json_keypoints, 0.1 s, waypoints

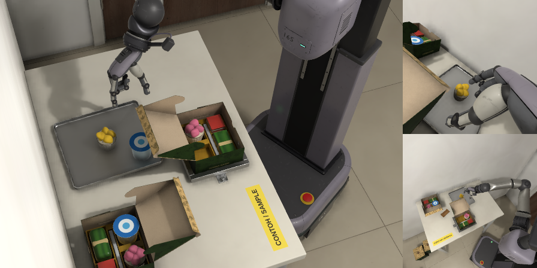R 543 -180 137, 15 40 -90, 94 -35 -1, 46, tips 12 -1 105, 13 80 106, 5 36 62, -8 33 55. Base. Camera 1173 498 1311, -46 -34 -82, -64 77 4
{"arm": {"points": [525.0, -228.8, 245.6, 511.7, -168.7, 137.4, 573.8, -192.2, 137.1], "thumb": [12.5, -1.2, 104.5], "index": [12.8, 79.6, 105.6], "middle": [5.3, 36.1, 61.8], "ring": [-8.3, 33.4, 55.5]}, "base": [0.0, 0.0, 0.000]}

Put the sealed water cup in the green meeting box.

{"arm": {"points": [546.3, -236.0, 208.7, 520.4, -165.2, 109.7, 586.1, -173.6, 108.6], "thumb": [12.5, -0.6, 104.6], "index": [12.9, 79.3, 105.6], "middle": [5.3, 36.1, 61.5], "ring": [-8.3, 33.9, 55.1]}, "base": [0.1, 0.1, 0.000]}
